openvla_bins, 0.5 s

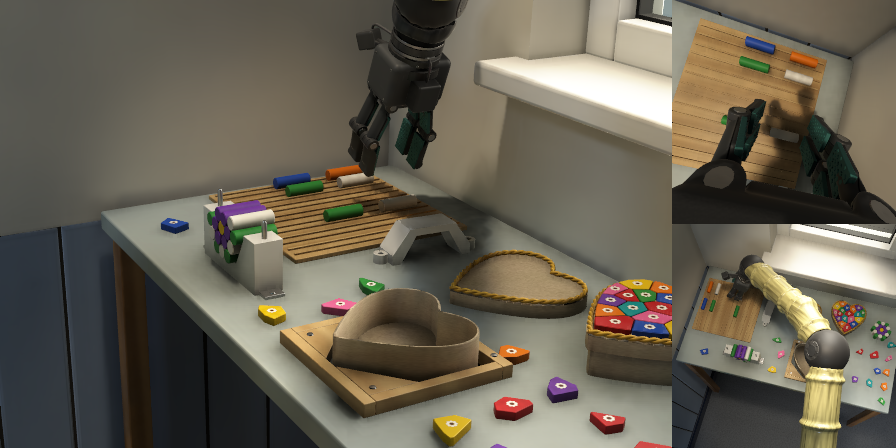R 65 -93 1415, -19 75 63, 88 -16 45, 58. Camera 1295, 1 -94 -35

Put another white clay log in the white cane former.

131 141 138 124 127 127 131
